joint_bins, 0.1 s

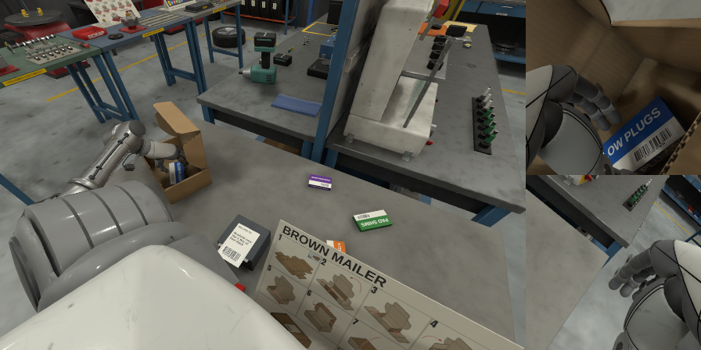R joints 85 95 -98 135 59 -40 53, 551 -316 306, 0 0 -100, 93 38 0, 79, tips 11 3 134, 25 98 135, 6 99 135, -11 100 131. L joints -25 48 40 83 86 -66 -72, 285 775 40, 14 17 -98, -91 41 -6, 53, tips 13 -15 134, 25 -84 136, 7 -84 136, -11 -81 130. Torso joints 801. Base. Head 48 47. Camera 107 61 700, 46 51 -73, 74 -67 0

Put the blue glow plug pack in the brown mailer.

128 128 128 128 128 128 128 194 128 128 128 128 128 128 128 128 128 128 128 128 123 130 133 135 130 125 134 160 128 129 128 128 126 128 128 126 128 128 123 129 128 128 128 128 128 128
